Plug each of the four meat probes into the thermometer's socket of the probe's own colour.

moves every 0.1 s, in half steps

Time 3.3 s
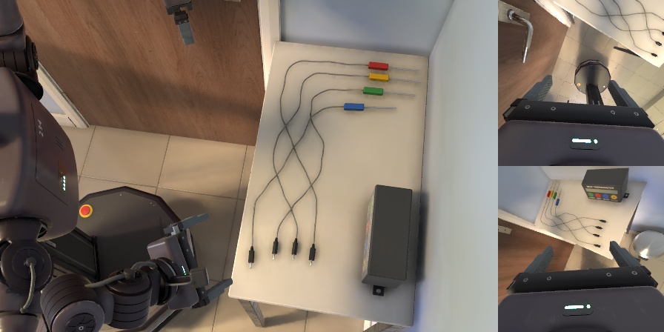C568 R471727306548573548532537413110e395712223 L454713419500600500519500402110e379653430

R496498501 L497500501
B501498495
R497500501 B503493483
L498498499 B505486467
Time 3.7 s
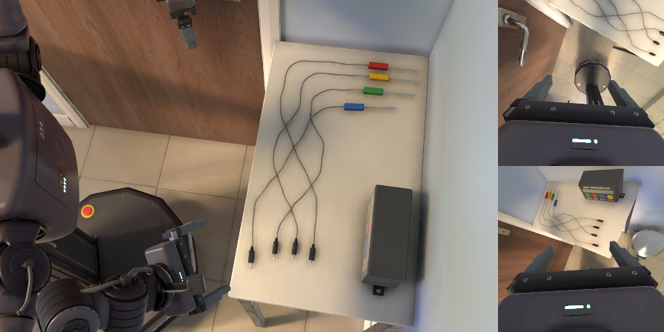C568 R470727301550573546528537411110e393711221 L458714415500600500516500401110e381653428

B507479452
B509475441
R498500491 B510472436
B510472435
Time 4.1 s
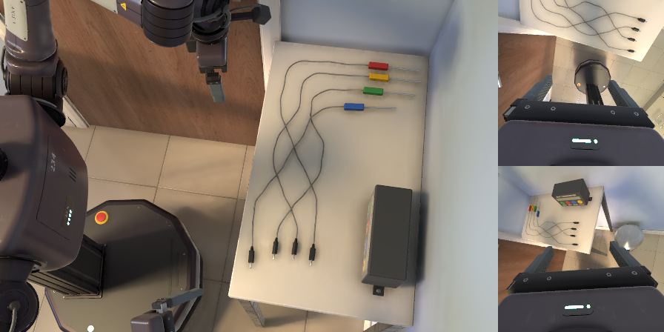C568 R466727268557573537512537408110e376711206 L474714383500600500497500400110e400653412

B509473438
B508477445
B507482457
B504489472
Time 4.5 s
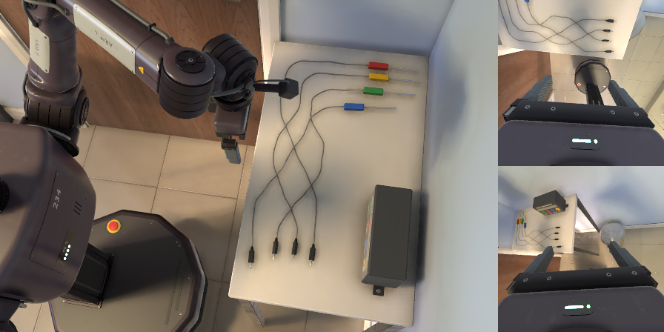C568 R457727244562573528498537407110e357712195 L483713356500600501483501401110e415653394

B502495488
hold
hold
hold
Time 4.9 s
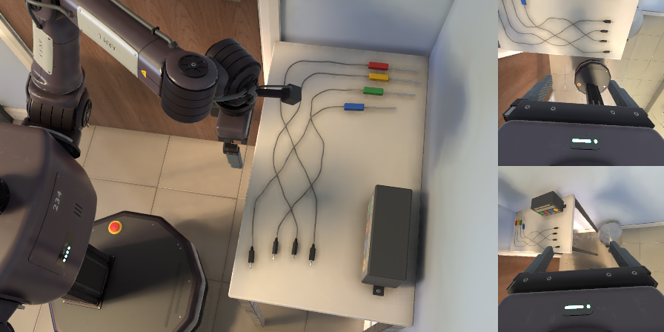C568 R456727243563573526496537407110e354711194 L484713354500600500481500402110e417653392

hold
hold
hold
hold
